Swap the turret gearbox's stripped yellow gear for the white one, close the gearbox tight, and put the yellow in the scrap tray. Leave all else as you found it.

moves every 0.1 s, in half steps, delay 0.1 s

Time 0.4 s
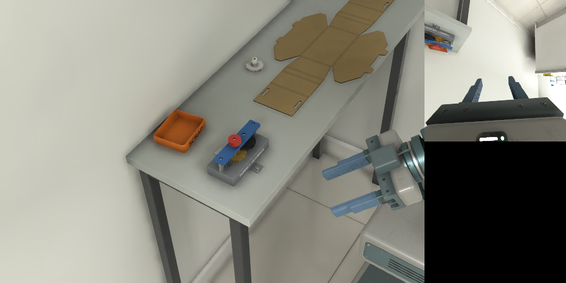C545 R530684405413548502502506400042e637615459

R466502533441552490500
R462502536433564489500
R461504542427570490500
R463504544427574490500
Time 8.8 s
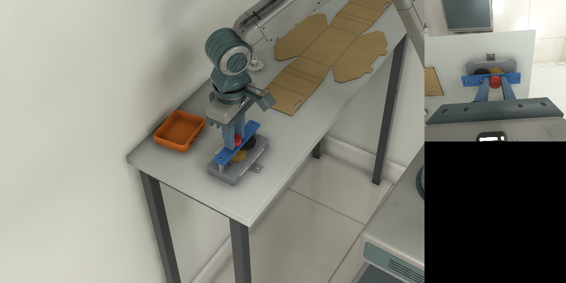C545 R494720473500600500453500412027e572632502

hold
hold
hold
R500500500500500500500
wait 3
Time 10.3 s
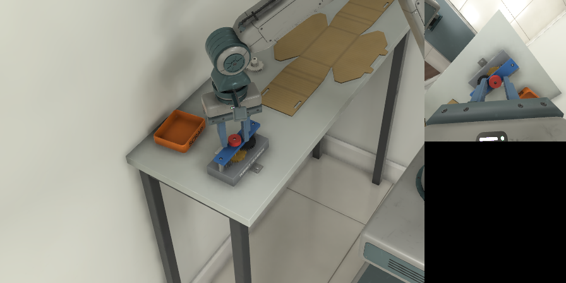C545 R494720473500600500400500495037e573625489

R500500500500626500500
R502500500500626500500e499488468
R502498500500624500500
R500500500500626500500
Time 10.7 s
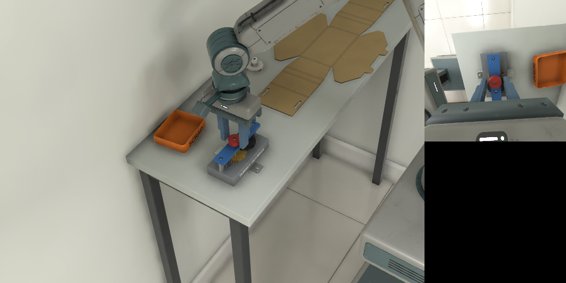C545 R494720473500600500433500575037e573622482

R500500500500626500500
R500500500500626498500
R502498500500626498500
R500500500500626500500
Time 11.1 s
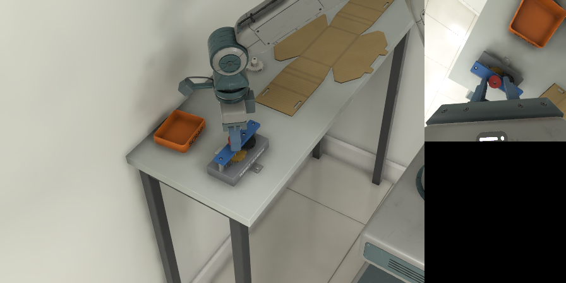C545 R494720473501600500516500599037e572621476

R500500500500626500500
R500500500500626500500
R498500500500626500500
R500500500500624500500
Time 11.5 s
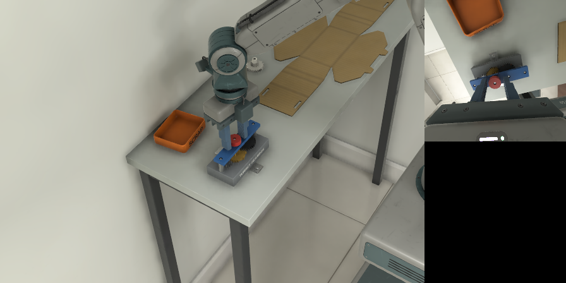C545 R494720473500600500587500549037e572620470

R500500500500624500500
R500500500500626500500
R500498500500626500500
R500500500500624500500e499500488
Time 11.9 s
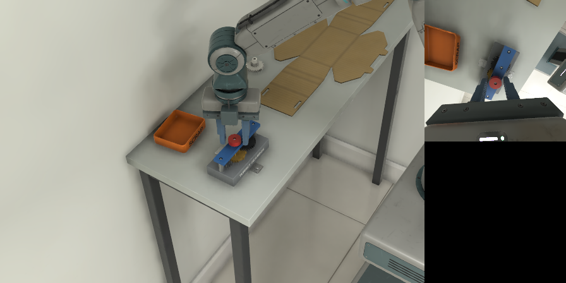C545 R493720473500600500593500464037e571620466

R500500500500614498500
R502500500500596498463
R500500500500552500500
R500500500500502500500
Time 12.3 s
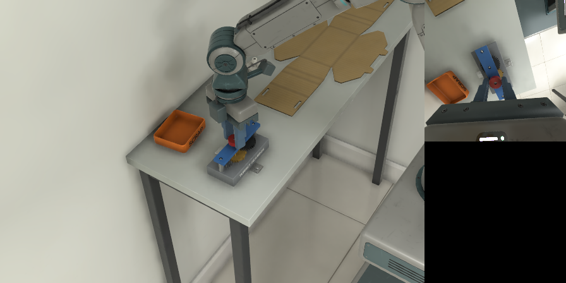C545 R494720473500600499553499415027e571620464

R500500502500444500500
R500500502500400502500
R500500502500378502500
R500500500500374502500
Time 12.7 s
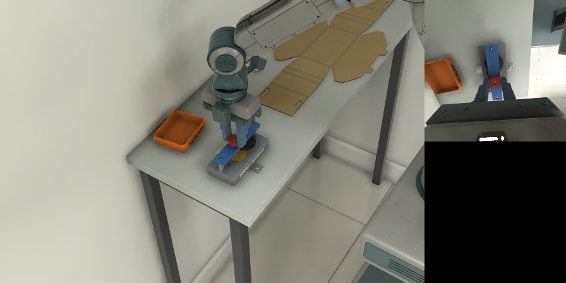C545 R494720473500600499591500458027e571620467

R500500500500374502500
R500498500500374502500
R500498500500374502500
R500498500500374502500e503502526
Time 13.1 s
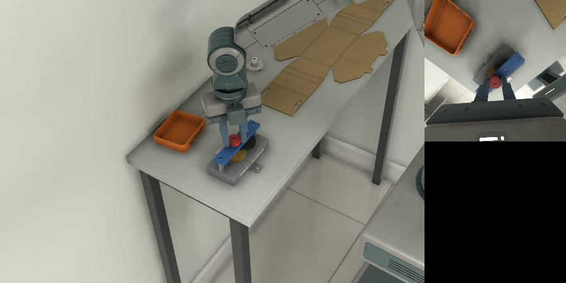C545 R494720473501600500590499544027e572620470

R500498500500374502500
R500498500500374502500
R502498500498374502500
R502498500498374500500
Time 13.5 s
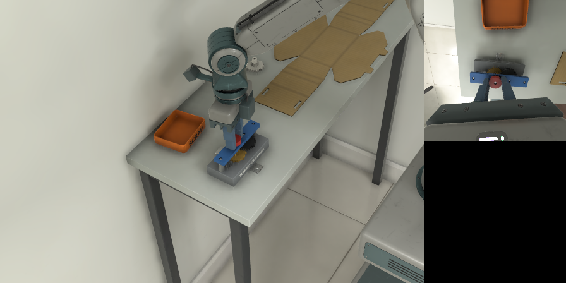C545 R493720473500600500523500597027e572621475

R502498500498374500500
R502498502498374500500
R502498502498374500500e502510536
R502498502498374500500
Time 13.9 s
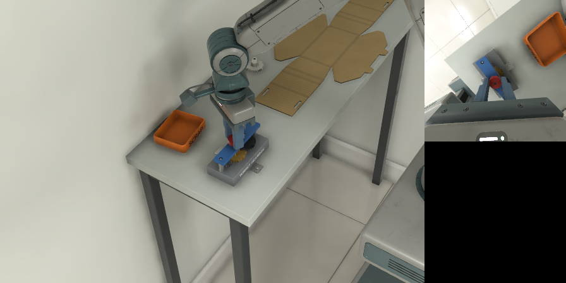C545 R493720473500600501438499579027e573622481

R502498502500374500500
R502498502500374498500
R500498502500374498500
R500498502500374498500e497522548
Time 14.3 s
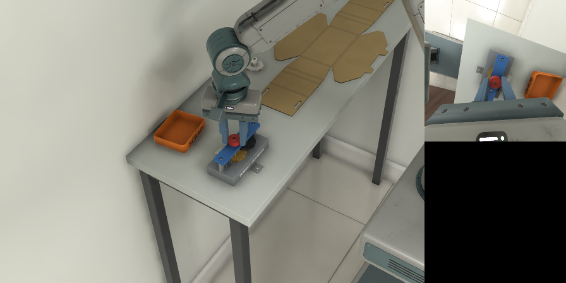C545 R494720473500600500400500502027e573625488

R500498502500374498500
R500498502500376498500
R500498502500382500500
R500498502500396500500
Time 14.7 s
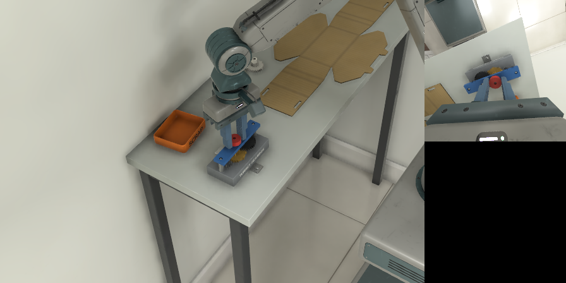C545 R494720473499600500434500425027e573630498

R500498502500434500500
hold
R500498502500496500500
hold
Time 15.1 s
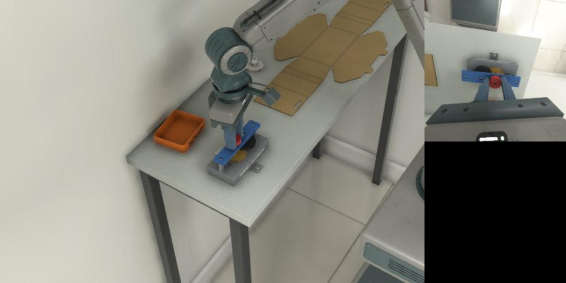C545 R494720473499600500459500409027e572632502

hold
R500496502
R500494502
hold
hold
hold
R502500500500500500500
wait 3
